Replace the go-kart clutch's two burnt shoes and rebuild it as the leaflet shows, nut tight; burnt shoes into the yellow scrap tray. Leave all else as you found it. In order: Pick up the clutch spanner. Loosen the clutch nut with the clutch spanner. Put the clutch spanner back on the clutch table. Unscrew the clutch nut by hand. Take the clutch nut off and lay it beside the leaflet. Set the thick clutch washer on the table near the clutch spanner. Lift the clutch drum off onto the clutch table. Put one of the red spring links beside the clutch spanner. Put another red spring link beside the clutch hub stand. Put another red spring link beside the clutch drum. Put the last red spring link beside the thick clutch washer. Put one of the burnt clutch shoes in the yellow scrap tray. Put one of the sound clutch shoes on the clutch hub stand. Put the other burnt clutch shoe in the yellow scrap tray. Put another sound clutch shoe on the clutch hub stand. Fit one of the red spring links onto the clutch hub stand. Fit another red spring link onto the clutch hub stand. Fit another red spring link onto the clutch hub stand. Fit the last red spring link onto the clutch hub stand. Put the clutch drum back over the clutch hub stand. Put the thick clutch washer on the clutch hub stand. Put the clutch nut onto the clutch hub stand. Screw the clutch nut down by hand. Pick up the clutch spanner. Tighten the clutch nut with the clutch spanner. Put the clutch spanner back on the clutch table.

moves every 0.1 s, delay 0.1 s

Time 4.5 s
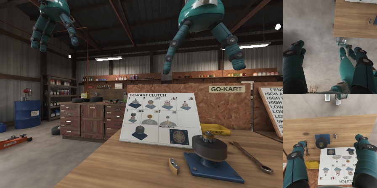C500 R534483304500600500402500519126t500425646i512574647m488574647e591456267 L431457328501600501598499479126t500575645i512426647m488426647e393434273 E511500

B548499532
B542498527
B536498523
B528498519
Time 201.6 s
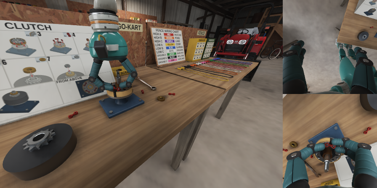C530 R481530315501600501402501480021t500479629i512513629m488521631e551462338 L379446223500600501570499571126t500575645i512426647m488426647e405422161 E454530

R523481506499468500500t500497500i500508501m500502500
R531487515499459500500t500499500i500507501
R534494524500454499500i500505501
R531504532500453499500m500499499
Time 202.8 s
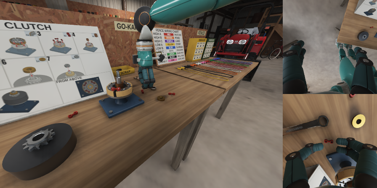C530 R503547347500600499538499407029t500476629i512522631m488522630e573465336 L379445223500600501570499571126t500575645i512426647m488426647e404422161 E454530

R500505501501495500500
R500500499
hold
R500500500500501500500
R500501499500503500500
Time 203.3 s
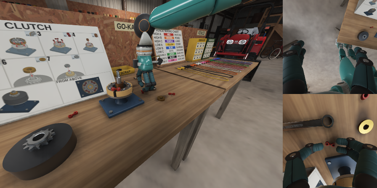C530 R503548348500600500542500409029t500476629i512522631m488522630e573466337 L379445223500600501570499571126t500575645i512426647m488426647e404422161 E454530

R499503499500505500500
R499504499500506500500
R499505499500506500500
R499506499
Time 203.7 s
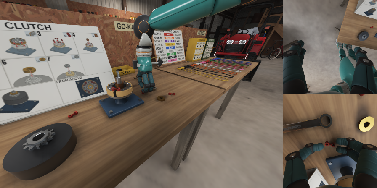C530 R503550347500600500535500406029t500476629i512522631m488522630e573467337 L379445223500600501570499571126t500575645i512426647m488426647e404422161 E454530

R500508500
R500506500
hold
R500500500500501501500
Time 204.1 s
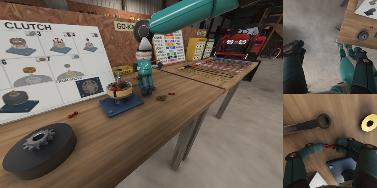C530 R503552347500600500533500406029t500476629i512522631m488522630e572468337 L379445223500600501570499571126t500575645i512426647m488426647e404422161 E454530

hold
R500500500500500500500
Rt500504500i500497500m500497500
Rt500505500i500495500m500495500
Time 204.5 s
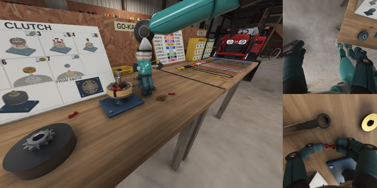C530 R503552347500600500533500406027t500477629i512522631m488522630e572468337 L379445223500600501570499571126t500575645i512426647m488426647e404422161 E454530

Ri500495500
Rt500498500i500495500m500501500
Rt500498500i500495500m500501500
R500500500t500500499i500500499m500498499
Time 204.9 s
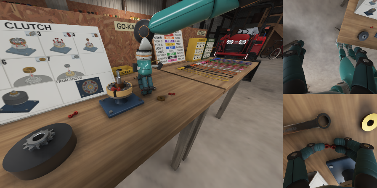C530 R503552347500600500533500406023t500478629i512515631m488521631e572468337 L379445223500600501570499571126t500575645i512426647m488426647e404422161 E454530

Rt500504499i500499499m500495499
Rt500506497i500498498m500494498
Rt500505498
Rt500505498m500494498
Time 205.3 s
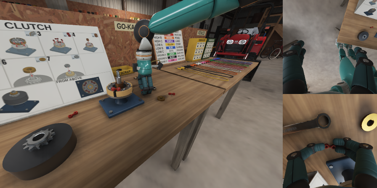C530 R503552347500600500533500406019t500480629i512513629m488519631e572468337 L379445223500600501570499571126t500575645i512426647m488426647e404422161 E454530

hold
Ri500499500
Rt500505498
hold
R500499500
R500498500
R500494500i500499500m500492497
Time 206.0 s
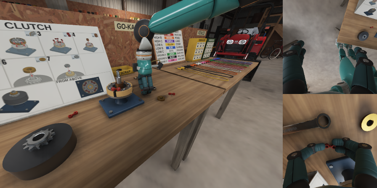C530 R503552347500600500533500406018t500481629i512512629m488520631e572468337 L379445223500600501570499571126t500575645i512426647m488426647e404422161 E454530

R500491500
R499486499500501500500
R499482497500502500500
R496473491500504500500
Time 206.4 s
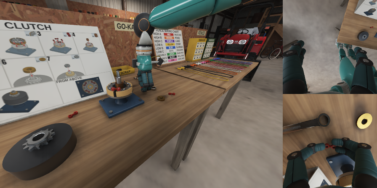C530 R502546347500600500531500405018t500481629i512512628m488520631e574465336 L379445223500600501570499571126t500575645i512426647m488426647e404422161 E454530

R492465484500506500500e499483499
R489464476500507500500
R486467469500508499500
R483477465499509499500
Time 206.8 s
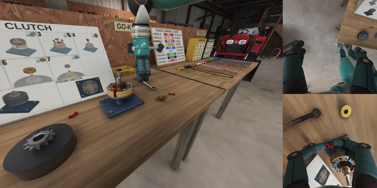C530 R498531336500600501521501402018t500481629i512512628m488520631e572459336 L379446223500600501570499571126t500575645i512426647m488426647e404422161 E454530

R480486465499509500500
R484498472500506500500
R490508482500503500500
R495508491
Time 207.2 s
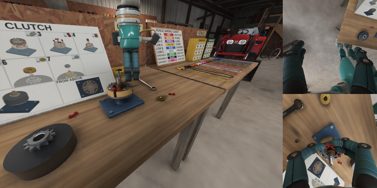C530 R491529324500600500512500401018t500481629i512512628m488520631e564460338 L379446223500600501570499571126t500575645i512426647m488426647e405422161 E454530

hold
hold
hold
R500501500500498500500
R500502500500496500500
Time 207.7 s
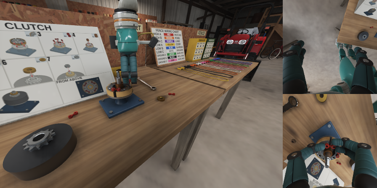C530 R491530324500600500512500401018t500481629i512512628m488520631e564461338 L379446223500600501570499571126t500575645i512426647m488426647e404422161 E454530

R500503500500495500500
R500504500500496500500
R500506500
R500507500
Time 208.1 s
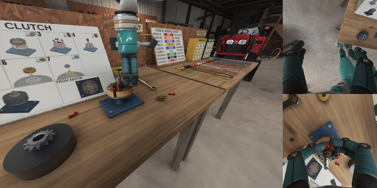C530 R491531324500600500518500402018t500481629i512512628m488520631e564462338 L379446223500600501570499571126t500575645i512426647m488426647e404422161 E454530

hold
R500502500
hold
hold
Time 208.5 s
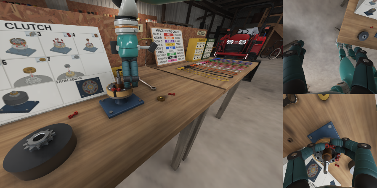C530 R491533324500600500518500402018t500480629i512512628m488520631e563462338 L379446223500600501570499571126t500575645i512426647m488426647e404422161 E454530

Rt500504499m500493497
R500498500t500501500m500498499
R500493500500503500500t500499500i500501500m500501500
R499489499500508500500t500498499i500502500m500503500
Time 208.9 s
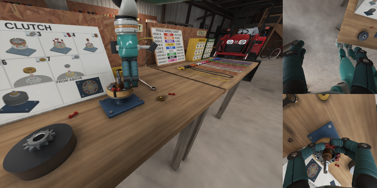C530 R491532324500600500516500401018t500480630i512512628m488519631e564462338 L379446223500600501570499571126t500575645i512426647m488426647e404422161 E454530

R497488495500522500500t500496499i500504500m500504500e497491500
R495488492500535500500t500496500i500509501
R491489489500544500500m500501499
R487492488500548500500i500506501
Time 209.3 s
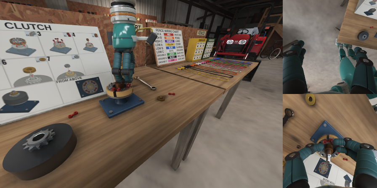C530 R489526320500600500469500405028t500476629i512519629m488523631e561459338 L379445223500600501570499571126t500575645i512426647m488426647e404422161 E454530

R483495488500549500500i500503501
R480498488500549500500i500502501
R478501488500550500500t500501500e474501499
R476504489500551500500e473501499
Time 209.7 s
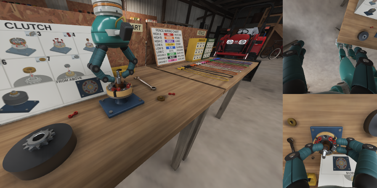C530 R480526315500600500413500451029t500476629i512522630m488523630e551460338 L379446223500600501570500571126t500575645i512426647m488426647e404422161 E454530

R473506491501550500500e472504498
R472509491501550500500e471508497
R471510493501550501500e472508495
R471514493500550501500e472510494
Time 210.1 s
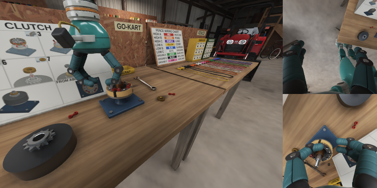C530 R468529311501600500403501525029t500477629i512522630m488523630e538463337 L379446223500600501570500571126t500575645i512426647m488426647e405422161 E454530

R470516494500550501500e471511493
R470517495500549501500
R471520496500550501500
R472521497501550500500
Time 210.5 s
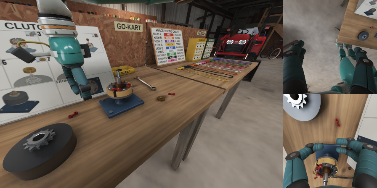C530 R455537309500600499447501585029t500477629i512522630m488523630e525469333 L379446223500600501570500571126t500575645i512426647m488426647e405422161 E454530

R474522497501549500500
R477523497501547501500e480513489
R485520498500539501500
R492515499500529501500
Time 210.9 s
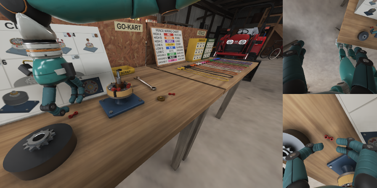C530 R445546308500600499512501599029t500477629i512522630m488523630e516475328 L379446223500600501570500571126t500575645i512426647m488426647e405422161 E454530

R497508500501516501500
R499502500
hold
R500500500500500500500
hold
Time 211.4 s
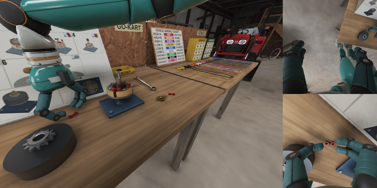C530 R444548308500600500527500596029t500477629i512522630m488523630e515476328 L379446223500600501570499571126t500575645i512426647m488426647e404422161 E454530

R500503499499497499500
R499506499499495499500
R499508499500496500500
R500509499
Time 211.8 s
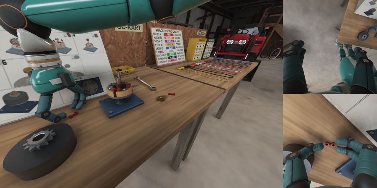C530 R444551307500600500522500598029t500477629i512522630m488523630e515478327 L379446223500600501570499571126t500575645i512426647m488426647e405422161 E454530

R500507499
hold
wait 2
Rt500505500i500495500m500495500
hold
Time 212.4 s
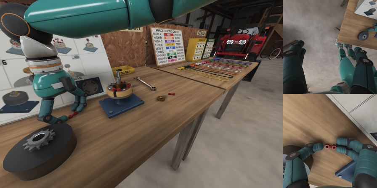C530 R444552307500600500522500598028t500477629i512522630m488522630e515479327 L379446223500600501570499571126t500575645i512426647m488426647e404422161 E454530

Ri500495500m500495500
Rt500498500i500495500m500501500
Ri500495500
Rt500501499i500500499m500498499
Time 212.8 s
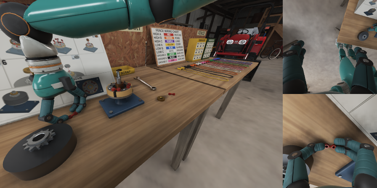C530 R444552307500600500522500598022t500479630i512516630m488520631e515479327 L379446223500600501570499571126t500575645i512426647m488426647e404422161 E454530

Rt500504498i500499499m500495498
Rt500506498i500498499m500493498
Ri500498499
Ri500498499
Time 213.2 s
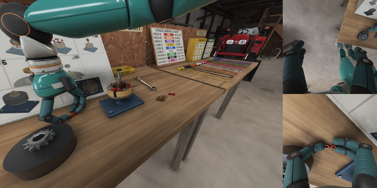C530 R444552307500600500522500598019t500480629i512513629m488520631e515479327 L379446223500600501570499571126t500575645i512426647m488426647e404422161 E454530

Rt500505498m500493498
hold
Ri500499500
R500500500
R500498500
R500495500
R499492500t500506498i500499500m500492497
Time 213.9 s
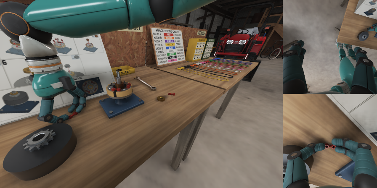C530 R444552307500600500522500598018t500481629i512512629m488520632e515478327 L379446223500600501570499571126t500575645i512426647m488426647e404422161 E454530

R501487501
R504482503
R510476508500498500500
R519469514500495499500e520478512
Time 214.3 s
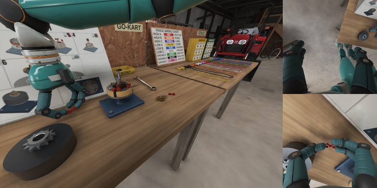C530 R445545308500600500521500598017t500481630i512511629m488520632e518474329 L379446223500600501570499571126t500575645i512426647m488426647e405422161 E454530

R528466519500493499500
R534469521500492500500
R537476523499491500500
R539483525499490499500m500491495
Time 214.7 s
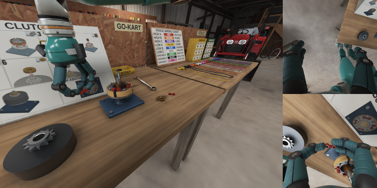C530 R458531317500600500510500599017t500481630i512511629m488520632e533465335 L379446223500600501570499571126t500575645i512426647m488426647e404422161 E454530

R534492522500491499500
R523502516500494499500
R513506510500497499500
hold
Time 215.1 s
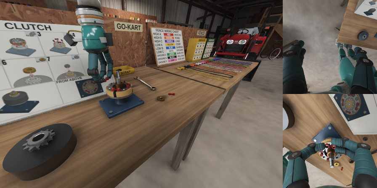C530 R471529325500600500499500600017t500481630i512511629m488520632e544464338 L379446223500600501570499571126t500575645i512426647m488426647e404422161 E454530

hold
R499500500500500500500
hold
R501502499500499500500
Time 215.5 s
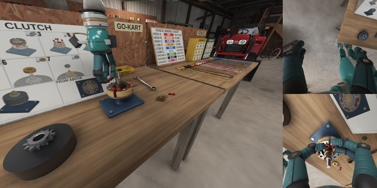C530 R471530326501600500498500600017t500481630i512511629m488520632e545464338 L379446223500600501570499571126t500575645i512426647m488426647e404422161 E454530

R502505498500498500500
R501507498500498500500
R500508499
R500506500
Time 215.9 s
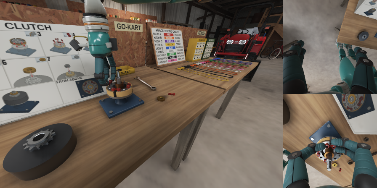C530 R472532325501600500496500600017t500481630i512511629m488520632e545465338 L379446223500600501570499571126t500575645i512426647m488426647e404422161 E454530

hold
R500501500
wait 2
Rt500502499m500495498
R500498500t500500499m500499500
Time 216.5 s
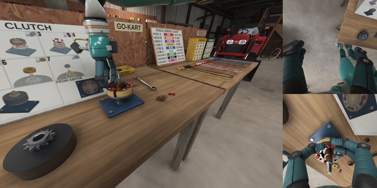C530 R472533325501600500496500600017t500481630i512511629m488520632e545466338 L379446223500600501570499571126t500575645i512426647m488426647e404422161 E454530

R500491500t500498500i500502500m500502500
R501483500500499500500t500497500i500503500m500503500e503488500
R507473502500497500500t500495500i500509500m500506499
R516466504500494500500i500509501m500502499
